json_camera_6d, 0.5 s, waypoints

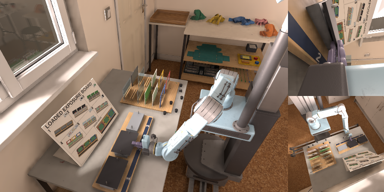R -52 266 1042, -96 -12 27, -8 -77 -63, 4. Base. Camera 1665, -1 -76 -65
{"arm": {"position": [-0.052, 0.266, 1.042], "rotation": [-0.284, 0.627, -0.726, -0.083, -0.770, -0.633], "gripper": 0.004}, "base": [0.000, 0.000, 0.000]}

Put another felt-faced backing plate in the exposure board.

{"arm": {"position": [-0.052, 0.268, 1.043], "rotation": [-0.277, 0.628, -0.727, -0.084, -0.770, -0.633], "gripper": 0.016}, "base": [0.000, 0.000, 0.000]}
